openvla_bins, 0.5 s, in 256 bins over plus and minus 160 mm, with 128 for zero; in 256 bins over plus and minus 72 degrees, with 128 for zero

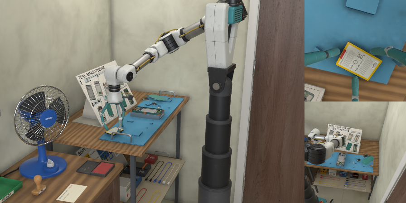R -187 139 2022, 0 95 32, -57 26 -78, 70, tips 0 -42 199, 36 21 199, -36 20 199. Base. Camera 809, 1 -95 -32

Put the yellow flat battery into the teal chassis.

128 128 128 128 128 128 86 128 134 128 124 125 128 132 126 128 128 128 128
